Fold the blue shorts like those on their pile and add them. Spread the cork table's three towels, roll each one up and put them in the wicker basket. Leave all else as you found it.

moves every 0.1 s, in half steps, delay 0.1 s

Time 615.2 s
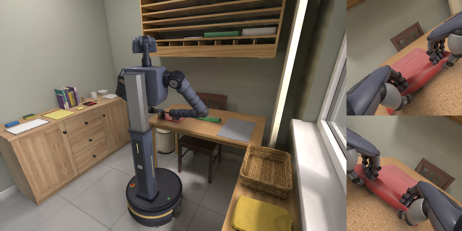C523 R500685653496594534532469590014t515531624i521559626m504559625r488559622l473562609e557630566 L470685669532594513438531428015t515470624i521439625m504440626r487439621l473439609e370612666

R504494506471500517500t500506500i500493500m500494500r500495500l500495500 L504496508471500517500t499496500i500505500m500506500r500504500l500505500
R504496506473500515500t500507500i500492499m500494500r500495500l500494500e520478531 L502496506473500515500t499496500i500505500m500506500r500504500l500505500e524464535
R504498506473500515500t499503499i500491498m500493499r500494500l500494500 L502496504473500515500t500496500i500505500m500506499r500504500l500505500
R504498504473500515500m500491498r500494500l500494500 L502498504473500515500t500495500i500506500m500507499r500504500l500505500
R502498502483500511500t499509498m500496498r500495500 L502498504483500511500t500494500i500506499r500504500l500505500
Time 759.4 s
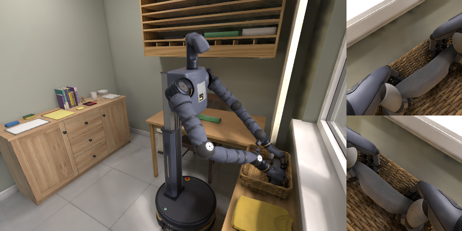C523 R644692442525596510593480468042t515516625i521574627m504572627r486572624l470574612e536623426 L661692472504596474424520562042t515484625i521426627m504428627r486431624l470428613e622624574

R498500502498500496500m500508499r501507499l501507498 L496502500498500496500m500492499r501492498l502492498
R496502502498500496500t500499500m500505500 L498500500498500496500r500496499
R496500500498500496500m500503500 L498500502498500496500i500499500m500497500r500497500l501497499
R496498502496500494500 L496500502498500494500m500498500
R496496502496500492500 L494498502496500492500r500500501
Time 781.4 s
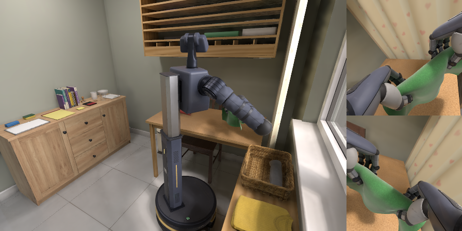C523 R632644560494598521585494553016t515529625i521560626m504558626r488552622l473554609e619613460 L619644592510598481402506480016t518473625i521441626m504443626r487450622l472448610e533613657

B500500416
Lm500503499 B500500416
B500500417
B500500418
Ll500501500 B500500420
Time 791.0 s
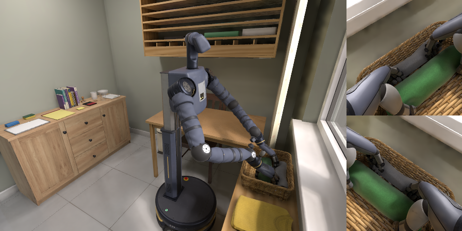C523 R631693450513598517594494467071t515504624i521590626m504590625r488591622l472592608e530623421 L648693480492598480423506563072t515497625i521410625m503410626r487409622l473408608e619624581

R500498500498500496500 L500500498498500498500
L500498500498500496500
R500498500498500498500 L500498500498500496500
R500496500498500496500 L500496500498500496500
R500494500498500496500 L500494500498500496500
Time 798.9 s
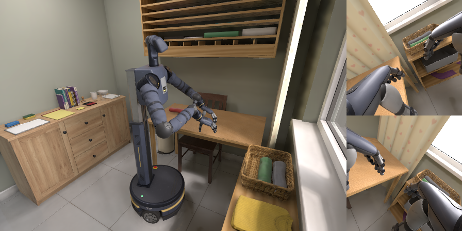C523 R561655538507598520600494497088t514495624i521598626m504598625r488599622l472599605e490613461 L568655572498598479407506537088t515505625i521402625m504401626r487402622l473405607e533616672

B500500583
B500500584
B500500585
B500500586
B500500586
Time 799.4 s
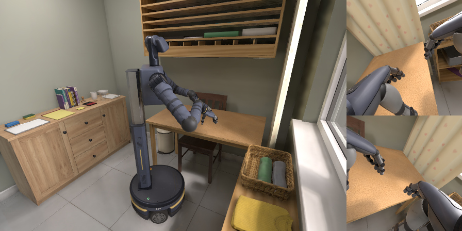C523 R569655574500598521596494528088t514495624i521598626m504598625r488599622l472599605e525613478 L565655608505598480400506506088t515505625i521402625m504401626r487402622l473405607e501616692

B500500585
B500500584
B500500583
B500500581
B500500579
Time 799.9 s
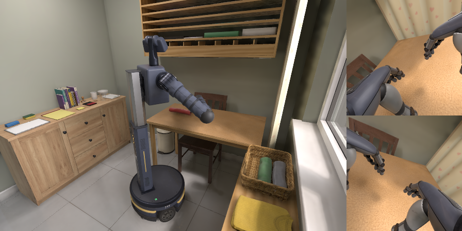C523 R565655611493598520582494557088t514495624i521598626m504598625r488599622l472599605e554613505 L550655642511598482404506474088t515505625i521402625m504401626r487402622l473405607e463616701

B500500576
B500500573
B500500569
B500500565
B500500561
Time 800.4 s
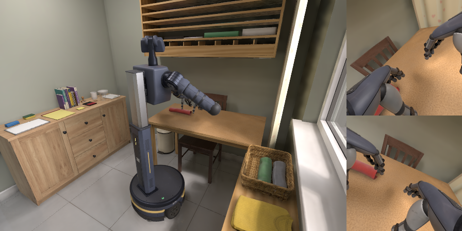C523 R552655641488598517563494578088t514495624i521598626m504598625r488599622l472599605e571613537 L529655667516598486415506448088t515505625i521402625m504401626r487402622l473405607e429616699

B500500557
L502500498 B500500552
R500500498 B500500547
B500500542
B500500537
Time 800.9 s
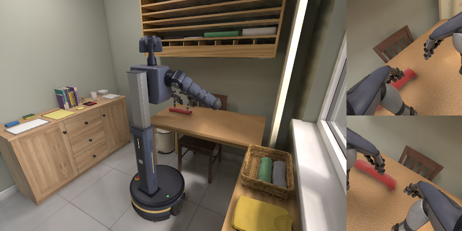C523 R537655660485598515545494589088t514495624i521598626m504598625r488599622l472599605e577613562 L510655680518598489427506431088t515505625i521402625m504401626r487402622l473405607e405616691

B500500531
B500500525
R502500498 L500500500500502500500 B500500519
B500500513
L502498498 B500500506
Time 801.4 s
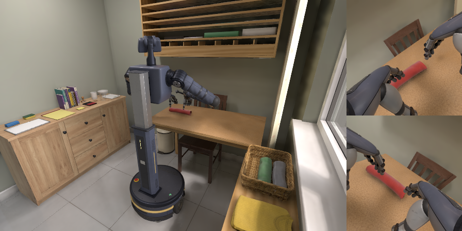C523 R528655668483598513535494593088t514495624i521598626m504598625r488599622l472599605e578613576 L498655686519598491435506424088t515505625i521402625m504401626r487402622l473405607e393616685

hold
hold
hold
R503504524 L503504524
R506510548 L506510548
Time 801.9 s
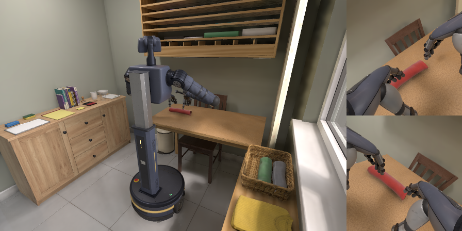C523 R527655669483598513534494594088t514495624i521598626m504598625r488599622l472599605e579613577 L497655686519598492436506424088t515505625i521402625m504401626r487402622l473405607e392616685

R507514556 L507514558
R507514554498502500500 L507516556
R507514550 L507516552
R506516548 L506516548498502500500
R506518544 L506516546
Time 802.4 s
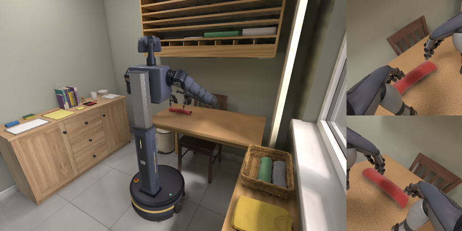C523 R529658683483598512535495594088t514495624i521598626m504598625r488599622l472599605e575615587 L499659700519598491436506424088t515505625i521402625m504401626r487402622l473405607e393614686

R506520544 L504518546
R504520544e488502531 L504522544
R504522542e486500533 L504522542e510494507
R504524540500502500500 L504524542
R504526540 L504526542500500500500
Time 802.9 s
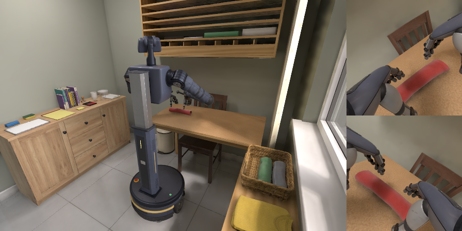C523 R530664695483598512535495594088t514495624i521598626m504598625r488599622l472599605e571616595 L501664712519598490435505424088t515505625i521402625m504401626r487402622l473405607e395612688

R504528538 L504530536
R504528532500502500500 L504528532
R503528522 L503528524500500500500
R503528514 L503528514
R502530506 L502530508
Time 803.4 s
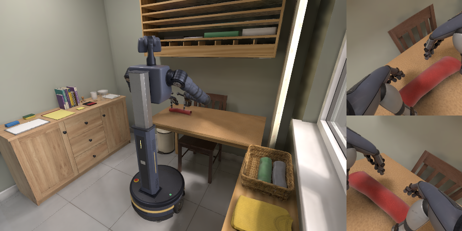C523 R531672704483598511536496593088t514495624i521598626m504598625r488599622l472599605e565618602 L502672722518598490435504425088t515505625i521402625m504401626r487402622l473405607e399613689

R502530504 L502530504
R502530502500500500500 L500530502
R500528502 L500528500
R500526500 L500526500
R500524500 L500524500
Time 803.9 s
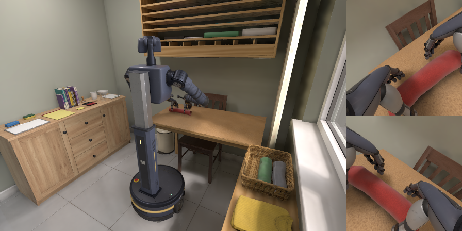C523 R532680705483598511536496593088t514495624i521598626m504598625r488599622l472599605e562621603 L502680723518598490435504425088t515505625i521402625m504401626r487402622l473405607e402616687

R500522498 L500522500
R500520500 L500520500
R500512500 L500512500
L500504500
hold
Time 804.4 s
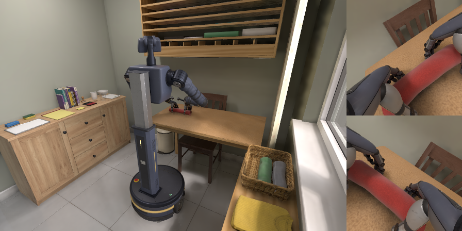C523 R532685705483598511536496593088t514495624i521598626m504598625r488599622l472599605e560623603 L502685723518598490435504424088t515505625i521402625m504401626r487402622l473405607e403618686

hold
R502500500t501510501i500493500m500492500r500492500l500493503 Lt500492500i500508500m500508500r500507500l499509502
R502500502t501514501i500489500m500488500r500488500l500490504 L500500502t500489500i500512500m500511500r500511500l499513502
Ri500490500m500488500r500488500l500490503 L502500502t500490500i500512500m500511500r500511500l499513501
R500500502t500510500i500490500m500488500r500488500l500490501 L502500502t500490500i500512500m500512500r500511500l500508499
R500500502t500509500i500490500m500488500r500488500l500487500 Lt500490500i500512500m500512500r500512500l500509499
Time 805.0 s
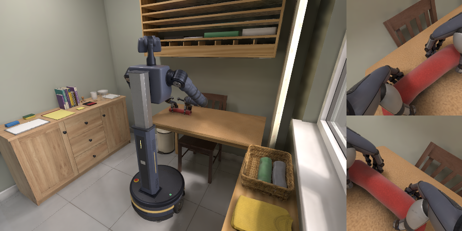C523 R532685705483598511536496593065t515507625i521588626m504587625r488588622l472589609e560622603 L502685723519598490435504424068t515495625i521413625m505412626r487412622l473419610e403618686

R500500502t500508500i500490500m500488500r500488500l500488500 L500498502t500491500i500512500m499512500r500512500l500512500
R502500502t500508500i500488500m500488500r500488500l500488500 Lt500491500i500512500m499513500r500512500l500512500
Rt500509500i500487500m500488500r500488500l500488500 L502500502t500491500i500512500m500513500r500513500l500505500
R500498502t500511500i500486500m500488500r500489500l500489500 Lt500489500i500511500m500512500r500512500l500505500
Rt500512499i500493499m500494499r500495500l500495500 L500500500t500488499i500507499m500507499r500506499
